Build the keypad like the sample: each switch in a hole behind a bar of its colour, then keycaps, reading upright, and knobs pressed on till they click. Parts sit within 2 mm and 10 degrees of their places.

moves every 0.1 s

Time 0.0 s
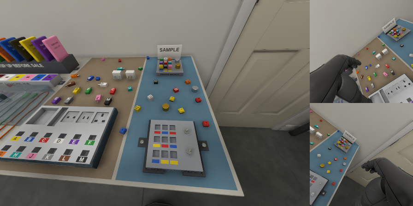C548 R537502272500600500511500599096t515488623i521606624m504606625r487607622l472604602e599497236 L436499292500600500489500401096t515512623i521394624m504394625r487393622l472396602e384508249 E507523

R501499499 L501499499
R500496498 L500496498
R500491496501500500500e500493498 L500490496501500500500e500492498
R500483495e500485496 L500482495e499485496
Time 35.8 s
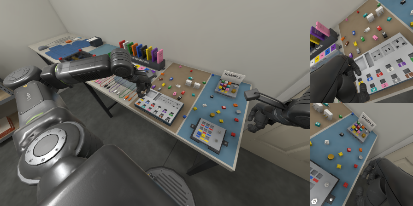C551 R584601294493599489555513582011t517528606i518564607m506543574r490540566l479539559e621550215 L480602341492598482452480414010t518471606i518435608m506457574r490460566l479461559e392556313 E537546

R502536504499500501500 L442492537511497496500e463503447
R501528502r500500499 L450493531511497496500
R501523502500499501500 L462494523510497496500
R501518501e499506503 L478496513507498498500
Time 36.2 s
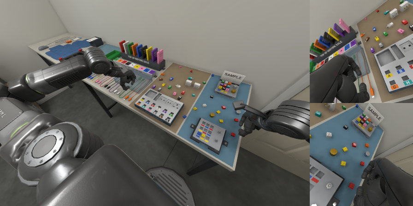C551 R584615296492599487555515582011t517529606i518565608m507543574r490540566l479539560e621557217 L459600356499600496455495411010t518471606i518435608m506457574r490460566l479461559e380557295 E537546

R501512501 L492498505
R501507500
R501503500500500500500
L501499499
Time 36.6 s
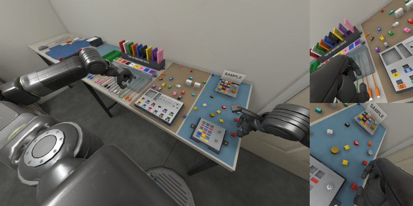C551 R584620296491599487554516583011t517529606i518565608m507543574r490540566l479539560e621558217 L455599359500600500456500410010t518471606i518435608m506457574r490460566l479461559e379557293 E537546

hold
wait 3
R501498498 L502499499
hold
hold
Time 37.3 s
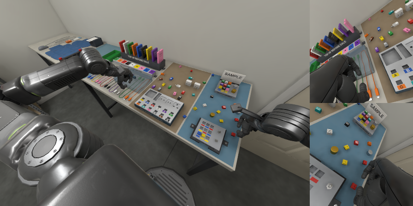C551 R584620296491599487554516582011t517529606i518565608m507543574r490540566l479539560e621558217 L455599359500600500456500410010t518471606i518435608m506457574r490460566l479461559e379557293 E537546

hold
R500497499 L501499499
R500498498
R499508497
R498520495
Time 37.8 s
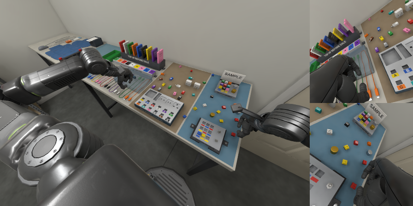C551 R584619296491599487554516582011t517529606i518565608m507543574r490540566l479539560e621558217 L456599359500600500456500410010t518471606i518435608m506457574r490460566l479461559e379557294 E537546

R498523496
R499519498
R500513499
R500509499
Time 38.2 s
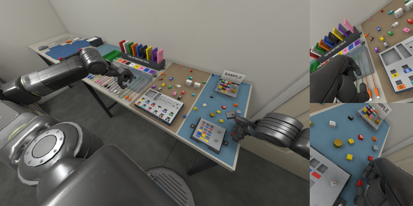C551 R583628294491599487554516582011t517529606i518565608m507543574r490540566l479539560e621563217 L456599359500600500456500410010t518471606i518435608m506457574r490460566l479461559e379557294 E537546

R501504499
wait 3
R501500499
hold
R501501499
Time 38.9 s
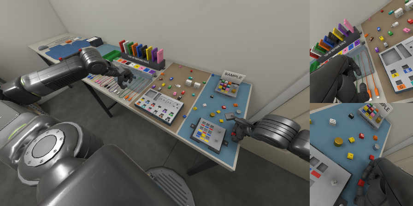C551 R584630294491599487554516583011t517529606i518565608m507543574r490540566l479539560e621564217 L456599359500600500456500410010t518471606i518435608m506457574r490460566l479461559e379557294 E537546

R501502499
R502502499
R502502499
R500499499
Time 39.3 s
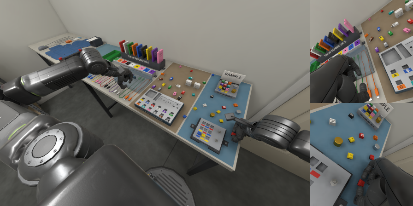C551 R584630295491599487554515583010t517529606i518564607m507543574r490540566l479539560e621564216 L456599359500600500456500410010t518471606i518435608m506457574r490460566l479461559e379557294 E537546

hold
hold
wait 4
R501498500
hold
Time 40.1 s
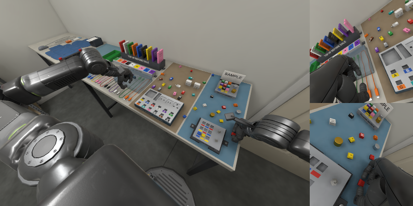C551 R584630294491599487554516582010t517529606i518565608m507543574r490540566l479539560e621564217 L456599359500600500456500410010t518471606i518435608m506457574r490460566l479461559e379557294 E537546

hold
R500499499
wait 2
Rt500505500i500495500
hold
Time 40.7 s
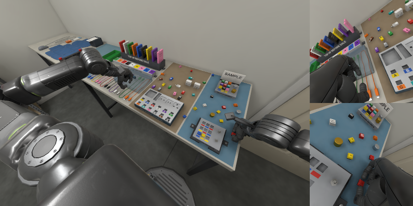C551 R584629294491599487554516583010t517529606i518564608m507543574r490540566l479539560e621564217 L456599359500600500456500410010t518471606i518435608m506457574r490460566l479461559e379557294 E537546

Ri500495500
Ri501495500
Ri501495500
Rt501499499i501498498l500500499
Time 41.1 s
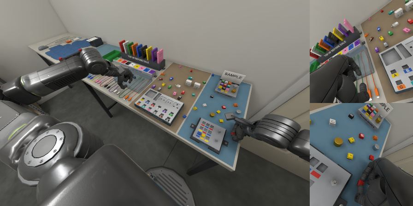C551 R584629294491599487554516583003t517533607i518559609m507543574r490540566l479539560e621564217 L456599359500600500456500410010t518471606i518435608m506457574r490460566l479461559e379557294 E537546

Rt501501498i500498498m500500497r500500497l500500497
Ri500499498l501500497
Rt500504499i500497500m500500497r500500497
Rm500500497r500500497l501501498
